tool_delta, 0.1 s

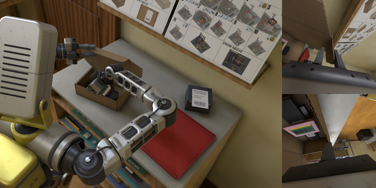R -178 839 824, -58 77 28, -43 1 -90, 0. L -170 704 932, 96 7 25, 4 -99 11, 30. Base. Camera 929, 5 72 69, 100 -7 0

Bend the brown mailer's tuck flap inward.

R506502510499502501500 L504505503514500483499 B500500500
